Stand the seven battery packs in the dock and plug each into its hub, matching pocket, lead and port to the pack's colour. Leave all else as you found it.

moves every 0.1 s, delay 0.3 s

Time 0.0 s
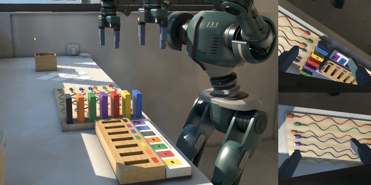C515 R469555651500600501558501418110e494494721 L513545574499600500558500419110e575503535

hold
B502502496
B506507487
B511515475
B517522464
B521527454
B525530447
B526532443
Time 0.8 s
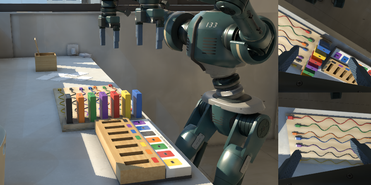C515 R469555652500600501552501415110e499494720 L508545573499600499553500415110e567503529

B526532444
B525530447
B522527453
B518522461
B512515472
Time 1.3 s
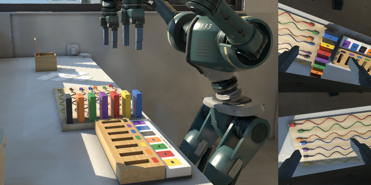C515 R470555654500600501534501406110e513494715 L492545569499600500535500406110e542503515

B507508485
hold
hold
hold
hold
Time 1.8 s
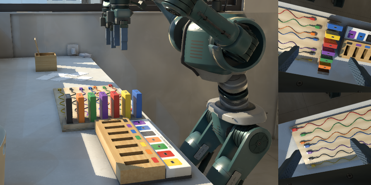C515 R470555656500600501525501403110e518494713 L485545569499600500526500403110e529503510

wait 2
R500500501
R499499503500502500500
R498498506499504501500
R497497510499506501500
R496496514499508501500e509501507
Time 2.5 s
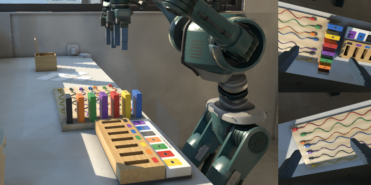C515 R470555656500600501526501403110e518494713 L485545569499600500526500403110e530503510

R495495517498509502500e512501508
R495495520497511502500e514503510
R495495523497513502500e514505512
R495496525496515502500e514508513
R495497527496516501500e516509514
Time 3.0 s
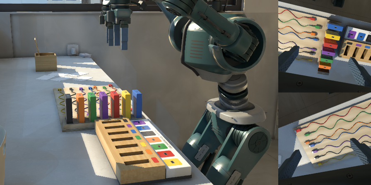C515 R468553663498600498512498401110e524496717 L485545569499600500526500403110e530503510

R496498529495517501500e516511514
R497499530494517501500e517513515
R498501530493518500500e517516515
R498504529492519499500e516518515
R498507528491519499500e514521515
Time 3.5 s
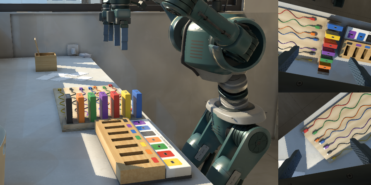C515 R466552677494599491483490402110e532501725 L485545569499600500526500403110e530503510

R498510526491518498500
R499513523491518497500
R498515519490517496500e508528512
R497518515489516496500e504532511
R496521510489515495500e500530508
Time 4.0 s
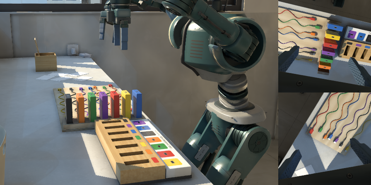C515 R465555691491597478452476416110e539513733 L485545569499600500526500403110e530503510

R495522505490514494500e497529506
R494522499490512493500e492529504
R492522494491510492500e488528502
R491521490492509492500e484525500
R489520485493508492500e482522498
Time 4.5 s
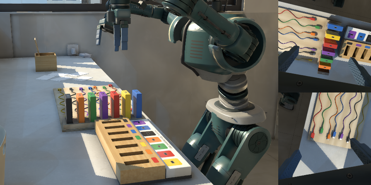C515 R462566697491592462428467439110e539529737 L485545569499600500526500403110e530503510

R488517482495506492500
R487515479496505492500
R487512477498504492500e476511491 Le500500500
R487510477500504493500e475505490
R485506475502504493500e472501489
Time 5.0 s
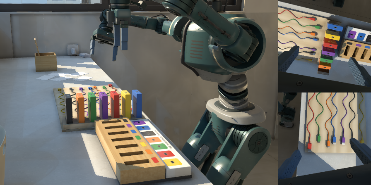C515 R457576690498587451416472454110e529541735 L485545569499600500526500404110e530503510

R485504475503503493500e472498487 Le500499501
R487502480504502495500e475495488
R488500482506501496500e477491487 Le501499500
R490499483507501496500e479487486 Le501499500
R489496486508502497500e481484486
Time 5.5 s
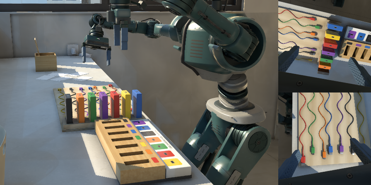C515 R450580677506588453410484459110e515541729 L485545569499600500526500404110e530503510

R490494489509502498500e482484486
R490493493509503499500e487483488
R491492496509503500500e489483489
R491491498509504501500e490481489
R491490500509504501500e493481490
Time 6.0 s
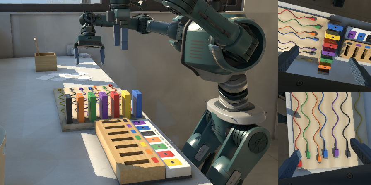C515 R445578670510593464408494461110e507535723 L485545569499600500526500404110e530502510

R492490501508504501500e493483490
R493490503508503501500e496485492
R494490504507503502500e497486493
R495491504506503502500e498487494
R496492503505503501500e499489495
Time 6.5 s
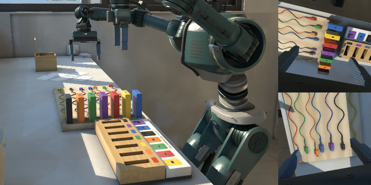C515 R440573670507598480406500467110e502524716 L485545569499600500526500403110e530502510

R497494503504503501500e499492496
R498495502e500495498
R499497501e500497499
R499499501501500500500
hold
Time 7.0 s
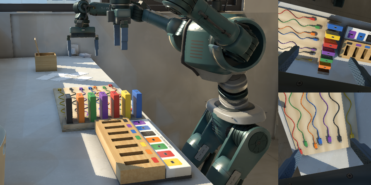C515 R437569671503599489404500472110e501519714 L485545569499600500526500403110e530502510

hold
hold
L499509497500500500476
L497519493
L495535486
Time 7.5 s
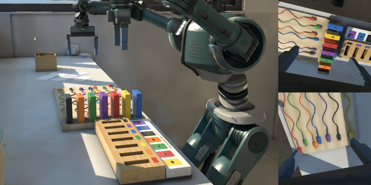C515 R437568672503600491404500472110e501518714 L485545569499600500526500403110e530502510

L494547481500499500500
L493554479
L493551480500499499500
L495540485
L497526490
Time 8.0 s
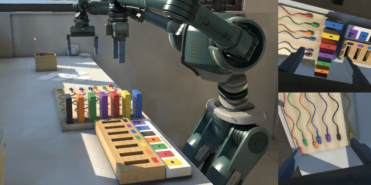C515 R437568672503600491404500472110e501518714 L483561562499600500527500404086e529513503

L498512495
L499503499
hold
hold
L500500500
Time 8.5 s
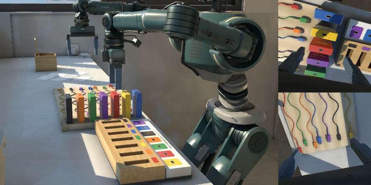C515 R437568672503600491404500472110e501518714 L481577556500600500528500404086e529519500

hold
L499505502
L497513505
L497523505500499500500e494507504
L498530503e495510502
L499530502e495511502
L500524501
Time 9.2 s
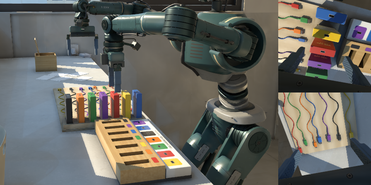C515 R437568672503600491404500472110e501518714 L480582558500600500528500404086e528521501

L500515501
L500507500
hold
hold
L500500500500500500460
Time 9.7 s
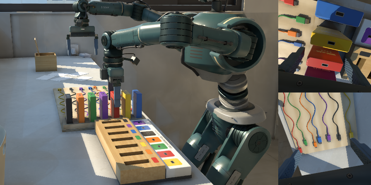C515 R437568672503600491404500472110e501519714 L480593558500600500528500404086e526525502

L500500500500500500460
L500500500500500500460
L500500500500500500460
L500500500500500500460
L500500500500500500490
L500499500500500500490
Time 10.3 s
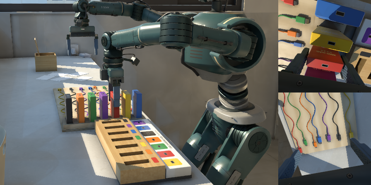C515 R437568672503600491404500472110e501519714 L480593558500600500528500404063e526525502

L500498500500500500490
L500495500
L500485500
L501476498
L502470491500496500500
L505471481500491500500
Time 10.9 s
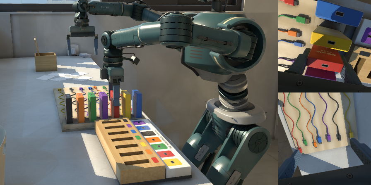C515 R437568672503600491404500472110e501519714 L480590558500600500528500404061e526524502

L509480465500485500500
L512491452500479500500
L513498443500475500500e537501470
L512500441499474500500e539502472
L511500440499474500500e537505476
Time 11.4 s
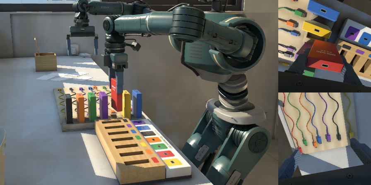C515 R437568672503599490404500472110e501519714 L483578545500600500548500412061e537520493

L511500439499474499500e536507479
L511500438500473500500e535509482
L511500439500473500500e533510485
L510499439499474500500e529508489
L510499439499474500500e524506492
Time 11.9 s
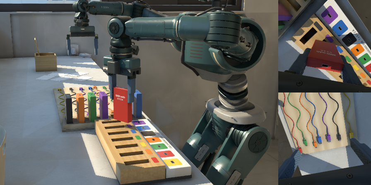C515 R437568672503600490404500472110e501518714 L490579513500600500583500445061e557523480

L510500439499474500500
L511500440500474500500
L511500439500473500500
L510500441499474500500
L509502448499477500500
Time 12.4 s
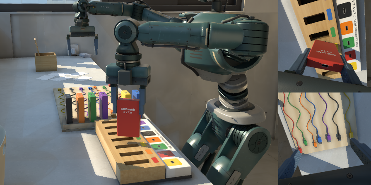C515 R437568672503600490404500472110e501519714 L496579480500600500600500490061e571528476

L507503459499482500500
L504503475500489500500
L501502489500495500500
R500500500 L500501497
hold
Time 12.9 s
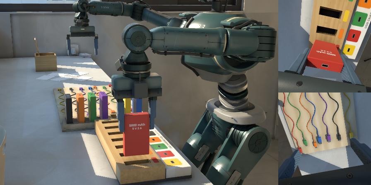C515 R437568672503600491404500472110e501519714 L501580457500600500596500526061e573530475

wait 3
L500499501
hold
L500500501
hold
hold
L500501500
L501503499
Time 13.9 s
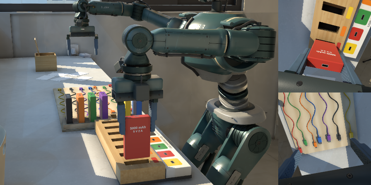C515 R437568672503600491404500472110e501519713 L501580455500600500596500528061e573530475

L501506499e501498500
L501509499
L500512499
L501515499
L500515500
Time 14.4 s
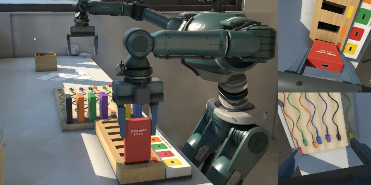C515 R437568672503600491404500472110e501518713 L501583455500600500596500528061e573530475

L500516500
L500515499
hold
hold
L501508500
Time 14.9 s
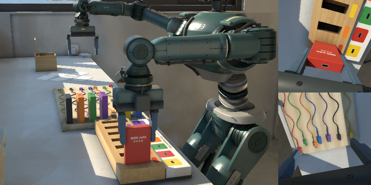C515 R437568672503599490404500472110e501518714 L501587455499600500596501528061e573531475

hold
hold
L500518500
L500527500
L500528500
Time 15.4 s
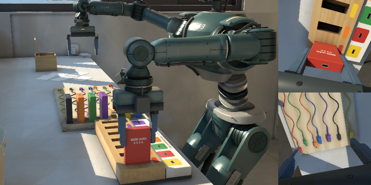C515 R437568672503599490404500472110e501518714 L501587455499600500596501528061e574531475

L501523500
L501519500
L501517500
L501510500
L501503500
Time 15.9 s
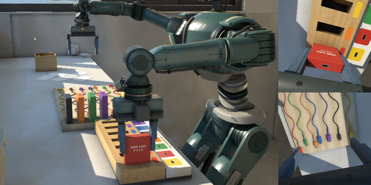C515 R437568672503599490404500472110e501518713 L501592455499600500596501528061e573533475

L501502500
hold
hold
hold
L500502500501500499524
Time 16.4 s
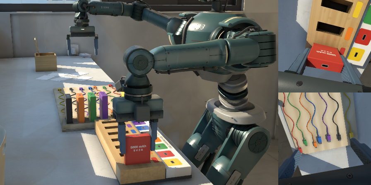C515 R437568672503600491404500472110e501518714 L501592455499600500596501528061e574533475

hold
hold
L500500500500500500500
hold
hold
L500499500
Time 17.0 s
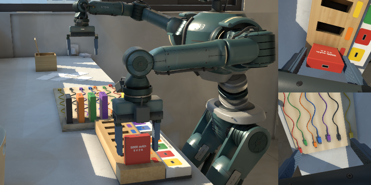C515 R437568672503600491404500472110e501518714 L501593455500600500596500528081e573533475

L500493500
L500484501500501500500
L497473506500503500500
L493468513500506500500
L486475527500512500500e489489503
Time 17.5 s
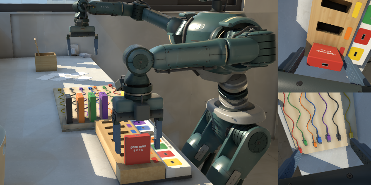C515 R437568672503600491404500472110e501518714 L501590455500600500596500528085e573532475

L480487540500519500500e485490504
L475495549500523500500e479491506
L473499553500525500500e474491508
L473501554500525500500
L472501555500525500500
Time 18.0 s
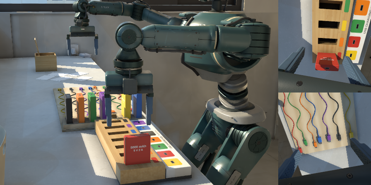C515 R437568672503600491404500472110e501518714 L493579471500600500600500502085e567527476

L472501554501525500500
L473501554501526500500
L473501554500526500500
L473502554500525500500e463496523
L472501554501525500500e463495527
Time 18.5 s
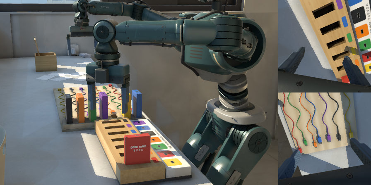C515 R437568672503600491404500472110e501519713 L478579499500600500590500457085e550524483

L472501554501525500500e464496530
L473501554500525501500
L473501554500525501500
L474501552501524500500
L476501548501522500500
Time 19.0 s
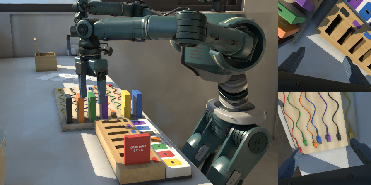C515 R437568672503600491404500472110e501518713 L463580528500600500560499420085e530522498

L482501536500517500500
L488500523500511501500
L494500511501506501500
hold
L500500500500500500500
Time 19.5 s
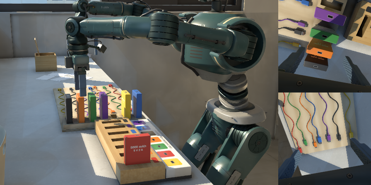C515 R437568672503600491404500472110e501518713 L451580550500600499529499404085e517525515

hold
L500501500
L500506499
L500513499
L499521499
L499525499
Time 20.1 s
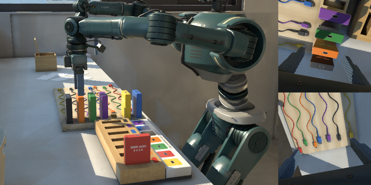C515 R437568672503600491404500472110e501518713 L451581550500600500528500404085e517525515

L500523499
L500516499
L500509499
hold
hold
